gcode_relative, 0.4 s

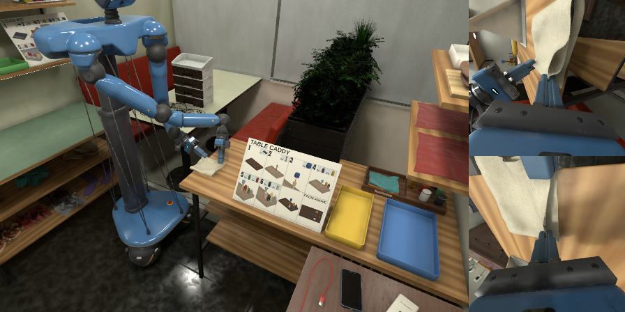R 599 58 28, 19 -43 -89, -12 88 -45, 2. L 492 58 26, 91 1 -41, -41 9 -91, 2. Base. Camera 1252 -1013 915, -39 73 -56, 88 48 2

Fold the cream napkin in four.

T1 G91 G1 X0.0 Y0.8 Z-2.6 A-1.1 B-0.1 C0.1 S0.4
T2 G91 G1 X0.3 Y1.2 Z-3.2 A-2.3 B0.4 C1.1 S0.3
